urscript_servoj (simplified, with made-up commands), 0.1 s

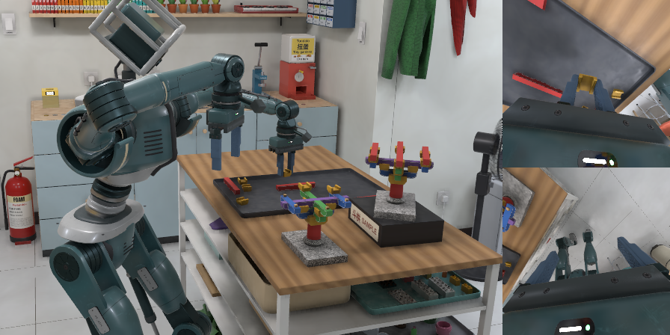R joints 128 45 -99 110 -59 98 -115, 378 -175 1143, 0 0 -100, 0 -100 0, 110. L joints 107 93 -112 111 87 -86 -18, 343 467 921, 0 1 -100, -59 -81 -1, 30. Torso joints 384. Base. Camera 885 -1493 1551, -31 91 -29, 95 33 2
right: servoj([2.2343, 0.7874, -1.7362, 1.9165, -1.0298, 1.7072, -2.0144])
right: rq_move(0)
left: servoj([1.8752, 1.6312, -1.9592, 1.9410, 1.5150, -1.4981, -0.3185])
left: rq_move(186)
set_torso([0.384])
set_base([0.000, 0.000, 0.0000])

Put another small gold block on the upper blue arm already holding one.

left: servoj([1.8719, 1.4900, -1.9272, 1.9257, 1.5719, -1.5038, -0.2462])
left: rq_move(198)
